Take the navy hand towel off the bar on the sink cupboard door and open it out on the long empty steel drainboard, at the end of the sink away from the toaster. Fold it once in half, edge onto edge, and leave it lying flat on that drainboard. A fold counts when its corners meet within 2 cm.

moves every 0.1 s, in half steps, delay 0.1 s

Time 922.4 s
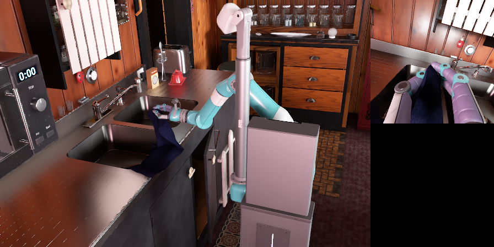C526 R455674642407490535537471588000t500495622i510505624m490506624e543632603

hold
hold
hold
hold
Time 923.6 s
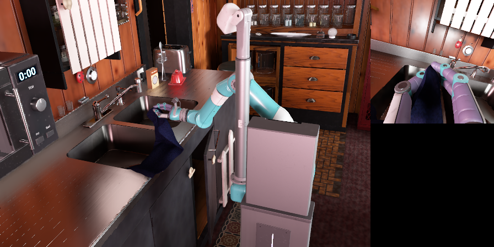C526 R455674642407490535537471588000t500495622i510505624m490506624e543632603

hold
hold
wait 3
R502500516496502500500
R507498532492504502500
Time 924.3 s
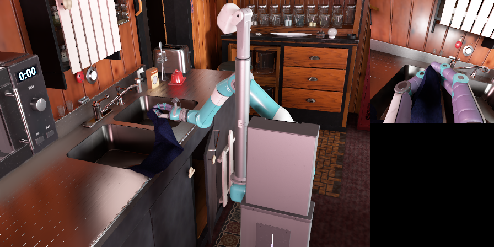C526 R456674643407490536537472588000t500495622i510505624m490506624e543632603

R517492554484508506500
R522490573478512507500
R526492585476514507500
R528496589476514507500
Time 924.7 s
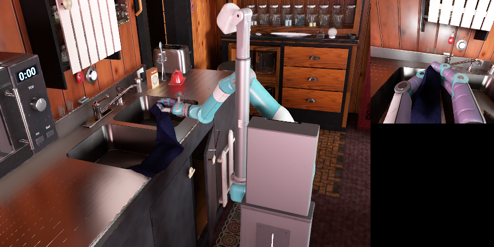C526 R461672657411491544545486588000t500495622i510505624m490506624e546632607

R530512587474514507500
R530530585474514507500
R526548579476514505500
R526560577478514505500
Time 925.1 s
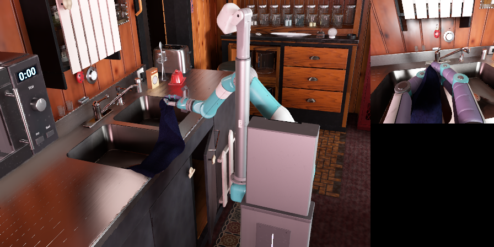C526 R468677674416496553553505585000t500495622i510505624m490506624e548635615

R524566573478514505500
R524568571480514505500
R522570567482512506500
R520572563482512504500
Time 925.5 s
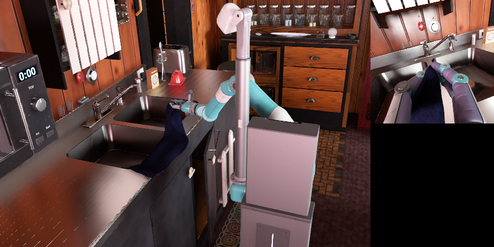C526 R473691689421501561560519578000t500495622i510504624m490507625e546644623

R518572559484512504500
R519570557486512502500
R517566552486510502500
R513562546488510500500
